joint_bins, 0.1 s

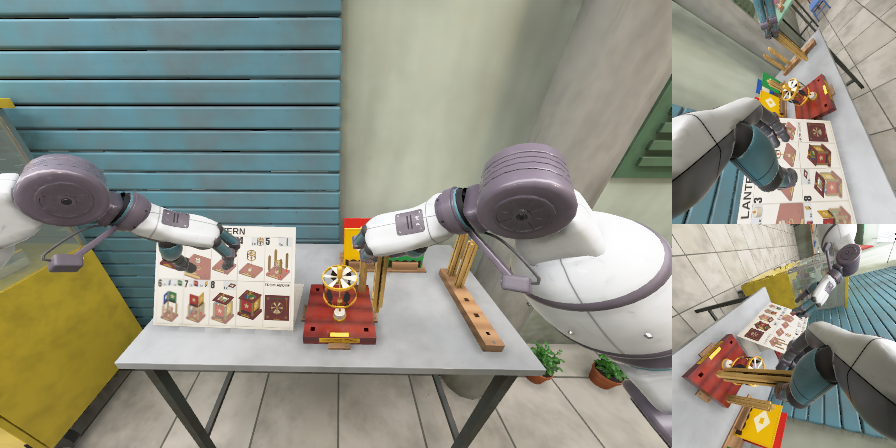R joints 81 42 -27 136 66 -85 -33, 614 -94 321, 67 -2 -74, 2 100 0, 17, tips 22 39 153, 33 76 154, 10 76 154. L joints 105 77 -63 125 88 -59 -27, 641 287 271, 37 14 -92, -36 93 0, 50, tips 21 -23 153, 34 -93 155, 9 -94 155. Torso joints 391. Base. Head 0 29. Camera 241 0 589, 88 0 -48, 0 -100 0

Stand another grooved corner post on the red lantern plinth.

131 118 119 126 118 126 133 5 128 128 128 128 128 128 128 128 128 128 128 128 128 128 128 128 108 128 128 128 128 128 128 128 128 128 128 128 128 128 128 128
